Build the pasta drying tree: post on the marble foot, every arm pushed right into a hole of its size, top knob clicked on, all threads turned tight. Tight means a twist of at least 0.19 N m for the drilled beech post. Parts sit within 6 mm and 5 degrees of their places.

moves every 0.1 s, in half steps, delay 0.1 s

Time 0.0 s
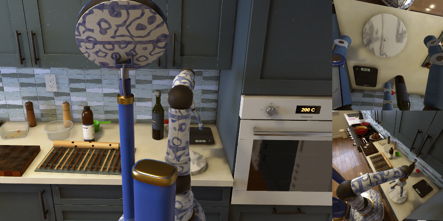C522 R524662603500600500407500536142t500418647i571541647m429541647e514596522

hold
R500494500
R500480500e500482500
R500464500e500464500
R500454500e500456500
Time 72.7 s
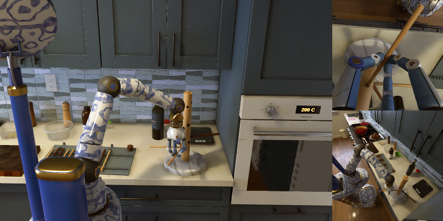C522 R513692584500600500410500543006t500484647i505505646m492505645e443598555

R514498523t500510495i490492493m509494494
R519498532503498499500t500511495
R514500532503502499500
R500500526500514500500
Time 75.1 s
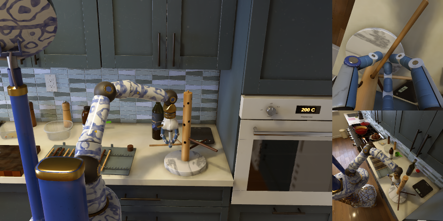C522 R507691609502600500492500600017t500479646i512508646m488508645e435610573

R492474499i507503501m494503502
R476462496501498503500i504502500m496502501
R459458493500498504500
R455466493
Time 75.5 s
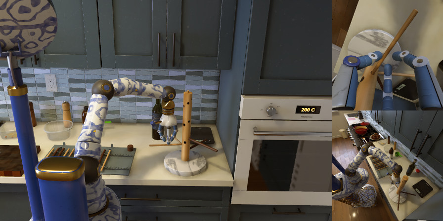C522 R502685609501600500491500600024t500479647i517510646m483510646e432605569

R458478497i501500500m499500500
R475490498
R489496500
hold
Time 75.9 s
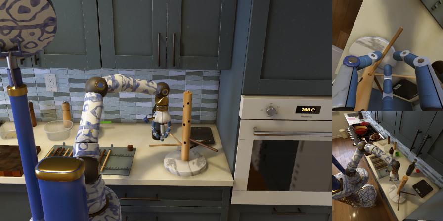C522 R496681608501600500491500600025t500479647i517510646m483510646e427602565

hold
hold
R466508498500488500500e476492490
R427516497500472500500e456478472
R398520495500456500500e448468454
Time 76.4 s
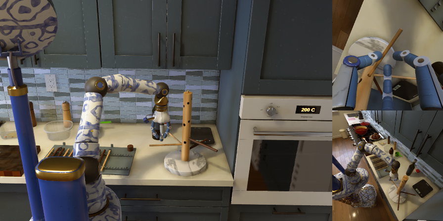C522 R491683608500600500485500599025t500479647i517510646m483510646e423600563

R387524494499444502500
R387526494499438502500
R391524496500436500500
R393524495500434500500
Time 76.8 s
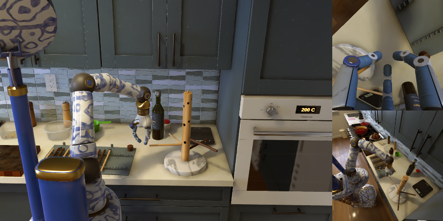C522 R464689607501600501441500581025t500479647i518510646m483510646e415593550

R396522494497432501500e483482458
R397522497497432501500e485488465
R392524497499434502500e488490468
R387524494499436502500
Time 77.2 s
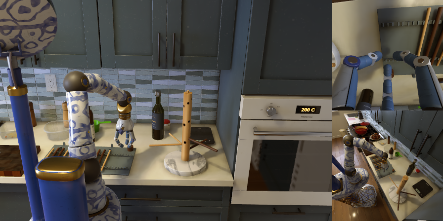C522 R444693606501600500412501548025t500479647i518510646m483510646e412590541

R385526494500440500500
R389530495500452500500
R401534496499466502500
R434544497501482503500
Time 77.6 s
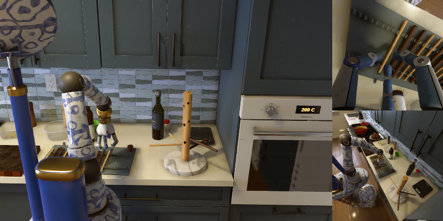C522 R420699604501600500400501509025t500479647i518510646m483510646e408590539

R466548498
R489532500
R498512499
R500502500
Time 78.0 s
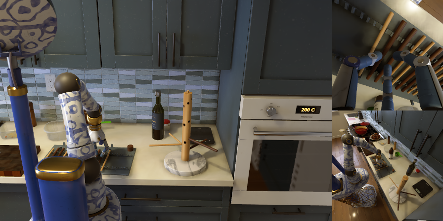C522 R413707604500600500400500504025t500479647i518510646m483510646e405591542

hold
hold
hold
R503520519
R505538535e471528551
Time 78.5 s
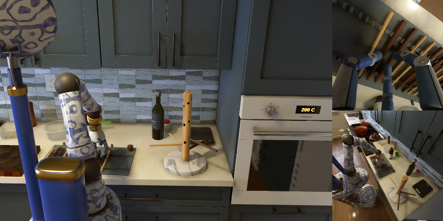C522 R413708604500600500400500505025t500479647i518510646m483510646e404592544

R504540532
R501528518
R501516507
R501508503t500503500i498499500m502499500
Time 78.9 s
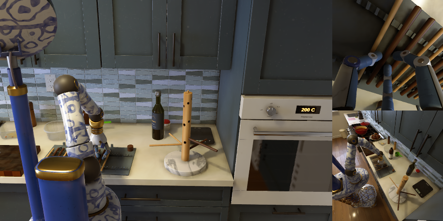C522 R414715610500600500400500505025t500479647i518510646m483510646e400597552

R500504500500500500500t500505500i496498500m504498500
Rt500505500
Rt500505500i496498500m504498500
Rt500500499i496497500m504497500
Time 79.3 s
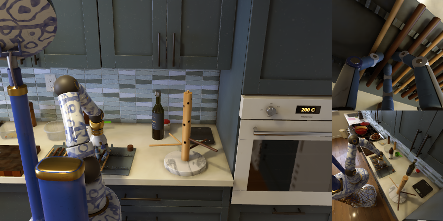C522 R414716610500600500400500505018t500483647i515509646m486509647e400597552

Rt500500499i496497500m500499500
Ri496497500
Ri495496500
Rt500501500m499500500
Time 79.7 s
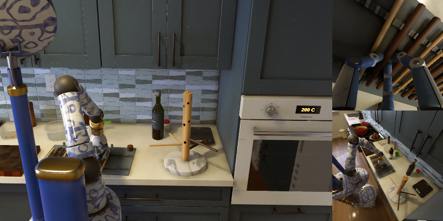C522 R414716610500600500400500505016t500482647i511508647m486508647e400597552

Ri494496499
Ri494495499
Rt500504498i495495496m505497497
R500498500t500507497i493493494m508495496
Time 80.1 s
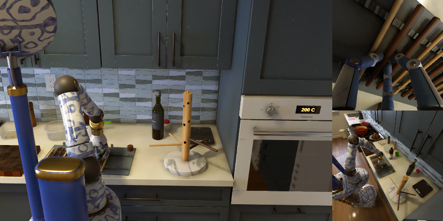C522 R414716610500600500400500505014t500482647i507507648m486508647e400597552

R500492500
R500484500i495494496m504497498
R500472500m504497498
R501458498
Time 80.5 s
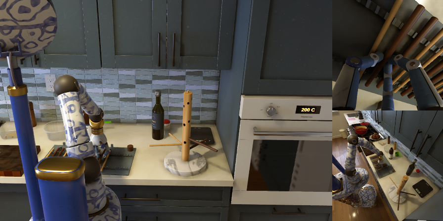C522 R414714610500600500400500505008t500482647i504506646m491506645e401596550

R510442491499502497500
R522434484499502493500
R547444466497504488500
R571462448496506485500
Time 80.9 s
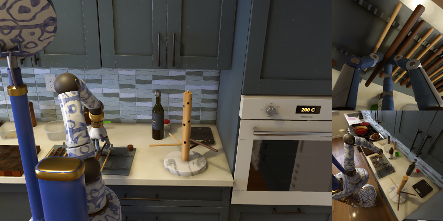C522 R417701608503600500400503506008t500482647i504506646m491506645e406590540

R587474435495508482500
R598480431494510478500
R601482433495510476500
R602482435494510473500
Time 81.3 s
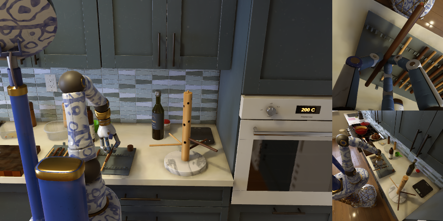C522 R437696594516599497402517512008t500482647i504506646m491506645e417586529

R605482439494510473500
R605484443494510473500
R608484447492512473500
R613482451493512471500
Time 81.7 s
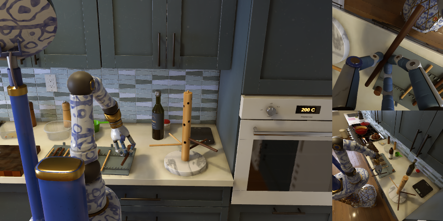C522 R463691580535593491409536519008t500482647i504506646m491506645e426584521

R614482458494510473500
R615482461495510476500
R617482466497508477500e481504529
R618482470496506479500e465508550
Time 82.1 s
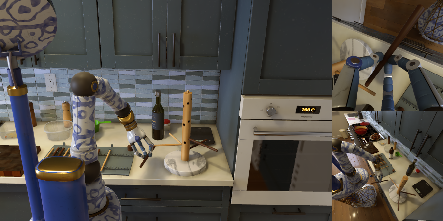C522 R484688572547587485416549523008t500482647i504506646m491506645e425585523

R614482478496504483500
R606486487498504488500
R584494508
R559502526500500496500
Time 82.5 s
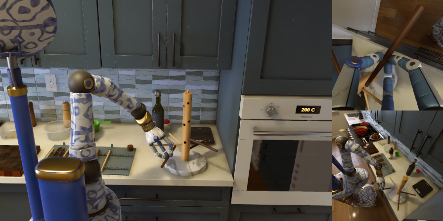C522 R508684568554582482422557525008t500482647i504506646m491506645e421588538

R532506522
R513504510
hold
hold
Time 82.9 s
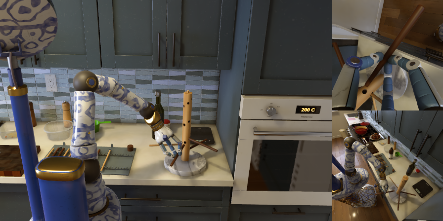C522 R513685572555582482422558525008t500482647i504506646m491506645e422590544

hold
R502502525
R505504548
R505506544
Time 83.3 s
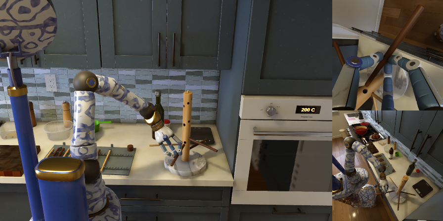C522 R514686575555582482422558525008t500482647i504506646m491506645e422592548

R503502523
R503500508
R503502508
R503504508
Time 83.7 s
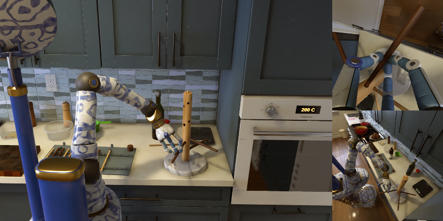C522 R515687580555582482422558525008t500482647i504506646m491506645e423593551

R504502506
R505502504
R502504505
R501504507
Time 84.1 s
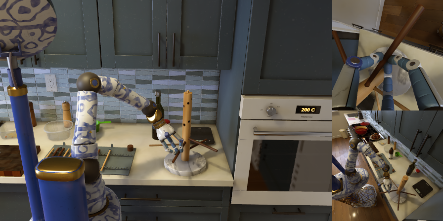C522 R516687581555582482422558525008t500482647i504506646m491506645e423594553

R502502505
R503502503i496493497m502497499
hold
hold
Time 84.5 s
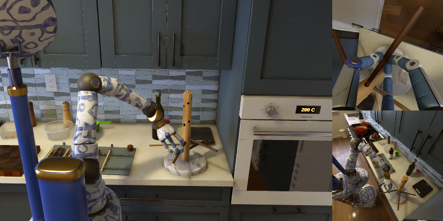C522 R516688583555582482422558525008t500482647i504506646m491506645e424595554

hold
R506496511500496500500t500510495i493491494m506495496
R513494525500492500500t500511495i491490493m508495495
R514496532500492500500
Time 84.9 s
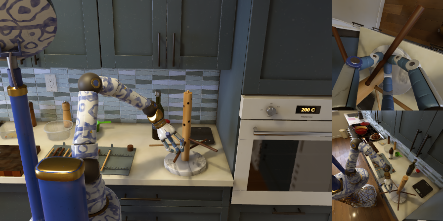C522 R517687585555582484422558523007t500482647i504505646m491505644e424595555

R510498533500498500500t500511495
R498498525502512505500m508495495
R488496517506526511500
R480496515508534517500i491492493
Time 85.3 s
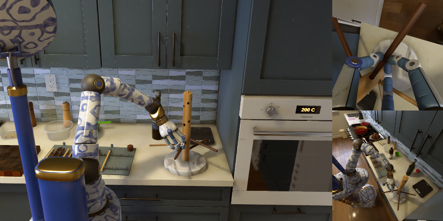C522 R517687590551584481421554530006t500482647i504505646m492505644e427597558

R477496518511540520500
R477496523513544521500
R479498524515544522500
R481498524515544520500
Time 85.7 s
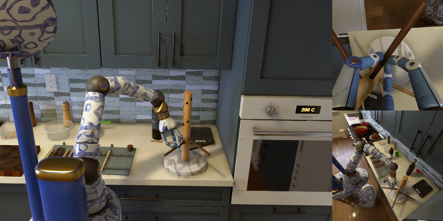C522 R511687594531592476428539557007t500483647i504505645m492505644e431601562

R483498523517544516500
R484496526520544515500
R486496527521544516500e519510511
R491498526522544514500
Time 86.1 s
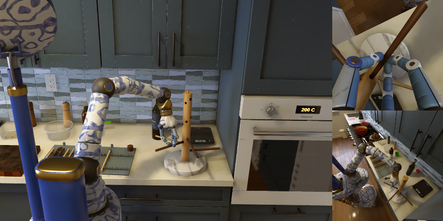C522 R507687600513597481448523582007t500483647i504505645m492505644e436603565

R492498527521544511500
R492498527522544510500
R494498528523542508500
R496498529524542504500
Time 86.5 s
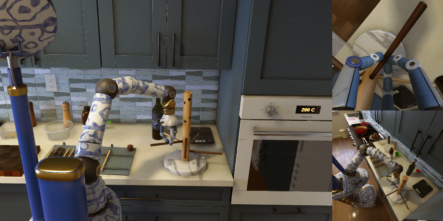C522 R506686606502600494476506597007t500483647i504505645m492505644e438604565

R499498528524544504500
R501498529525544502500
R503498528524544500500
R504498526525544498500
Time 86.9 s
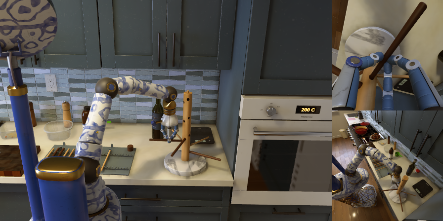C522 R506686613502599511509489599007t500483647i504505645m492505644e438602563

R506498527524542495500e481492494
R508498527523542493500
R510500528523544493500
R513500525522544490500
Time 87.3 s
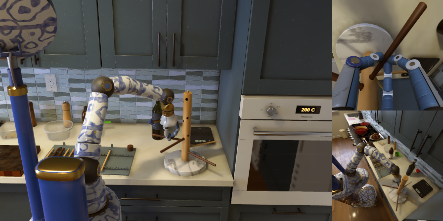C522 R508686619512596526539471588007t500483647i504505645m492505644e434600562

R516500524521544487500
R516500522519542486500
R520500520519542486500
R521500518518544484500
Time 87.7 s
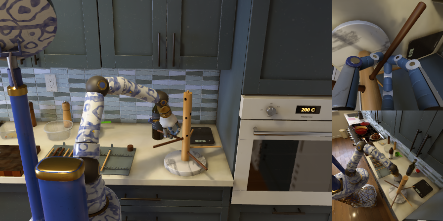C522 R512686624531590532560456566007t500483647i504505645m492505644e428601563

R521500516514544482500e453526534
R520500513512538483500e452534540
R519500511509530484500t500508496i493494495m505496497e461532535
R514500504507518490500t500503499i497498498m502499499
